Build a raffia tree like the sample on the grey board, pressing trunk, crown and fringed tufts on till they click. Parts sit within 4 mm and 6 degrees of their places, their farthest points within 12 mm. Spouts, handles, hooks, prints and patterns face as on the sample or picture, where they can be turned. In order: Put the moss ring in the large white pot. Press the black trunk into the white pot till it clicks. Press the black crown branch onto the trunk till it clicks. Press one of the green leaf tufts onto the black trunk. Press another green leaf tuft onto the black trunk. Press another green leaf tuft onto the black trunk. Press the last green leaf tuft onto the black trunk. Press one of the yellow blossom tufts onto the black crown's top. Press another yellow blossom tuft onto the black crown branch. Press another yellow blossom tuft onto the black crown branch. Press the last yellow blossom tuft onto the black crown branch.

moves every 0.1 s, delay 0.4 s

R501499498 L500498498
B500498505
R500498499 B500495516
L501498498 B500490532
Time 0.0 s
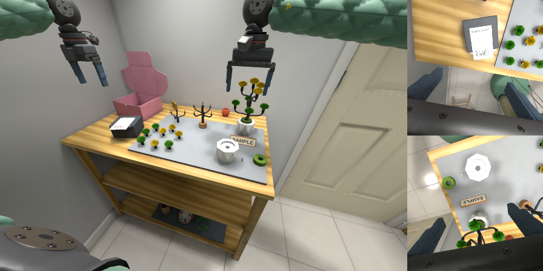C535 R535538368500600500406500534110e641503302 L391537389500600500594500466110e323510286 E520535

R500498498 B501484546
B501481557
B501479565
B501477571
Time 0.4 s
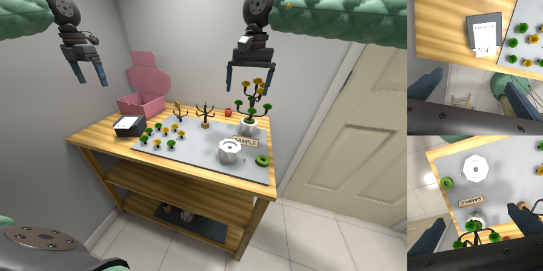C535 R535538368500600500406500534110e642503300 L391537388500600500594500466110e323510288 E520535

B501477569
B501478566
B501482555
B501486544
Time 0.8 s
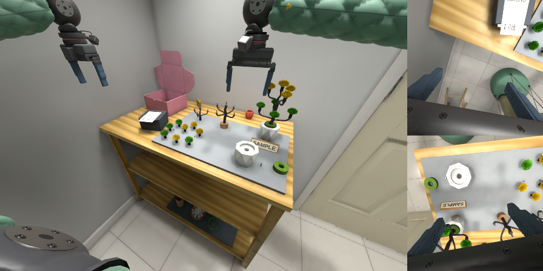C535 R535538368500600500406500534110e642503299 L391537388500600500594500466110e323510290 E520535

B500491529
hold
hold
hold
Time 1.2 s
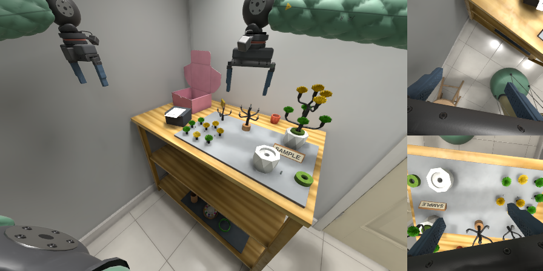C535 R535538368500600500406500534110e642503300 L391537389500600500594500466110e323510289 E520535

hold
hold
E498500
E482500
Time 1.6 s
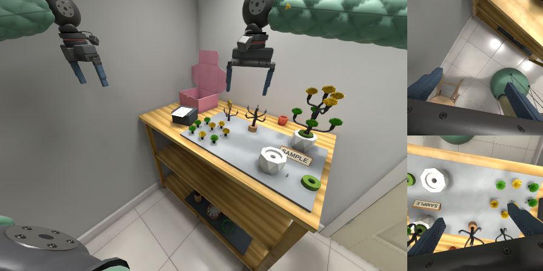C535 R535538368500600500406500534110e641503302 L391537389500600500594500466110e323510286 E520535

E456500
E433500
E427500
E444500
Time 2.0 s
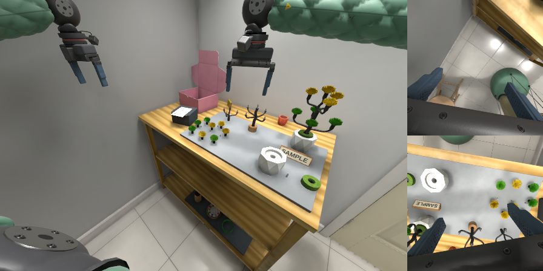C535 R534538368500600500406500533110e640503303 L390537388500600500594500467110e322510285 E520535

hold
hold
hold
hold
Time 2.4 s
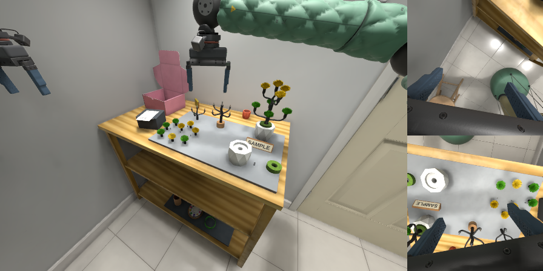C535 R497538372500600500400500508110e617503336 L353537355500600500600500492110e313510238 E505535

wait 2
R508503496500500500462
R517509493
R529517489500499500500
R537522485500498500500
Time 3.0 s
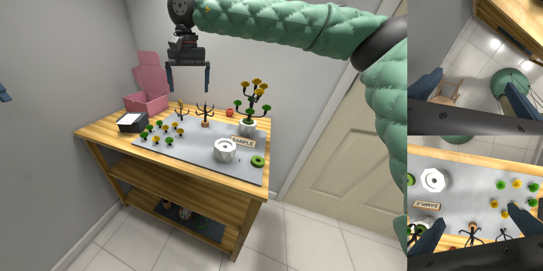C535 R486538372500600500400500501110e608503344 L344537343500600500600500499110e313510224 E501535

R543526483500498500500e539519488
R544526483e539518485
R543526483500499500500e539520484
R543528482500498500500e539522482
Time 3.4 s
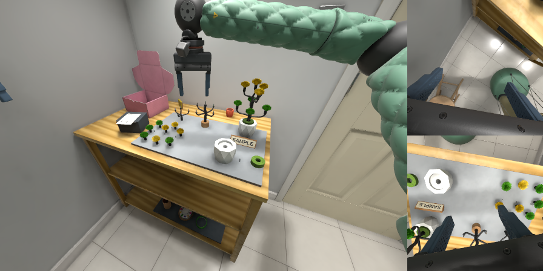C535 R493543369500600500400500500072e615506343 L344537343500600500600500499110e313510224 E501535

R544527483500498500500
R544527483500498500500
R543527483
R542528483499499500500e535522474
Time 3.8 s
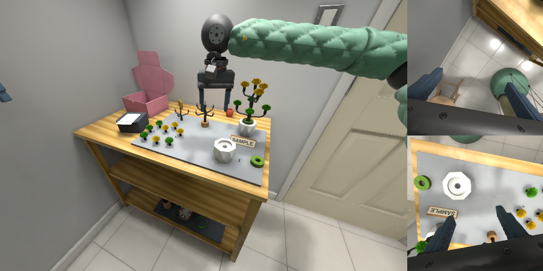C535 R510554363500600500400500498072e633514336 L343537343500600500600500499110e313510224 E501535

R541529484500498500500e534522472
R541531483500498500500e533523470
R539532484500498500500
R534532487
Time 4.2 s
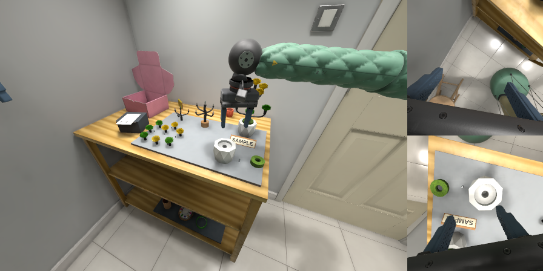C535 R529567356500600500400500495072e651524325 L343537343500600500600500499110e313510224 E501535

R523527491500499500500
R513519495
R505510497
R502503498
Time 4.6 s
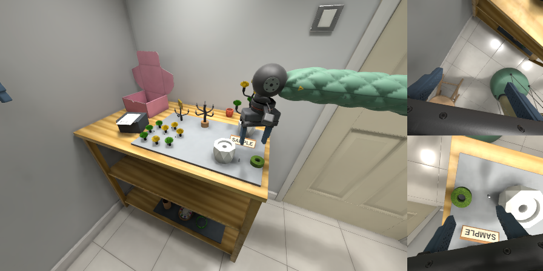C535 R546581349500600500400500492072e666533311 L343537344500600500600500499110e312510224 E501535

hold
hold
hold
hold
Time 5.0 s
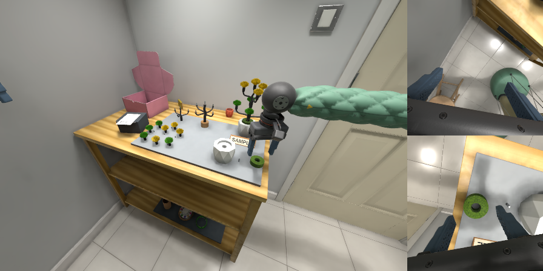C534 R552590347499600500400500491072e672539305 L343537344500600500600500499110e312511224 E501535

hold
R501498499
hold
R501498499
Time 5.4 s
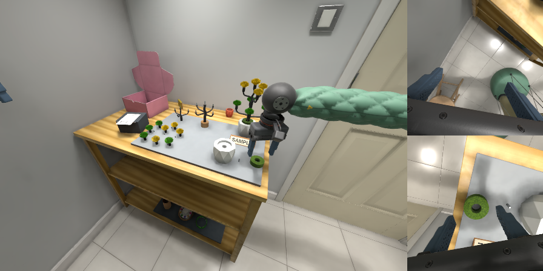C534 R553590347500600500400500492072e672540305 L343537344500600500600500499110e312510224 E501535

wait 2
R500505500
R499510500499499499500
R499514500e496503507
R500515500500500500500
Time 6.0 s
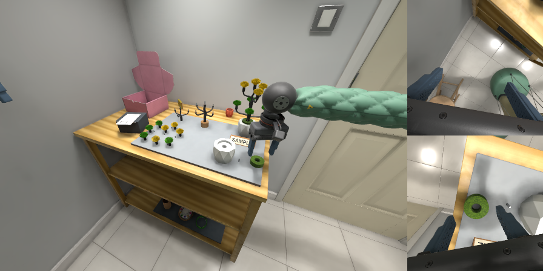C534 R553590347500600500400500492072e672539305 L343537344500600500600500499110e312510224 E501535

R501513499
R501511498
R501506499
hold
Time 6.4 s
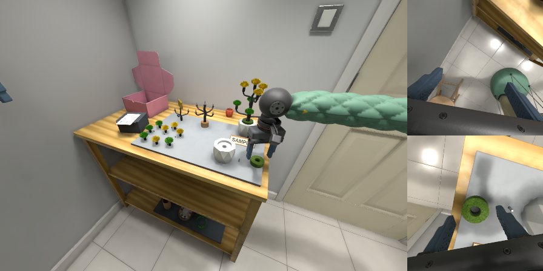C535 R552595347501600499400501491072e671541307 L343537344500600500600500499110e312510224 E501535

hold
R501498499500500500475
R501499499
hold
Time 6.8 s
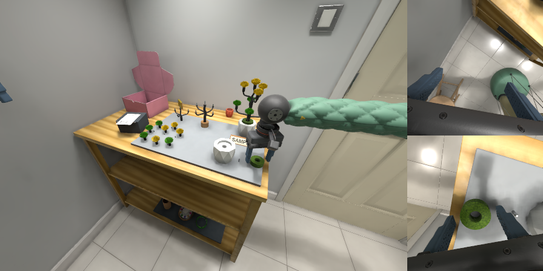C534 R552599347500600499400500491072e671543307 L343537344500600500600500499110e312510224 E501535

hold
hold
hold
R501499499501500500495
hold
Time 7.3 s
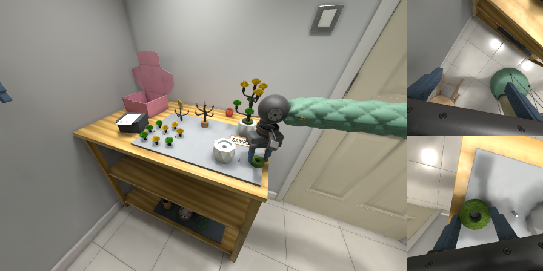C534 R552599347500600499400500491051e671543307 L343537344500600500600500499110e312510224 E501535

hold
R500491499
R499482499
R494472500
R487464503e487481514
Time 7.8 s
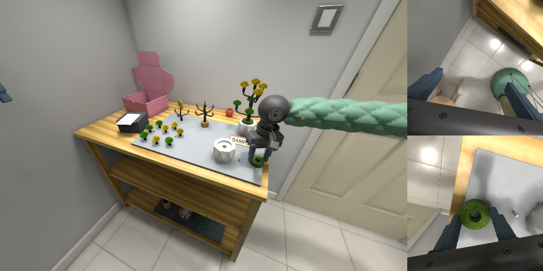C534 R552599347501600500400501491051e671543307 L343537344500600500600500499110e312510224 E501535

R476462505e479476523
R467465507e471478531
R460470509e465480536
R457475510e461481537
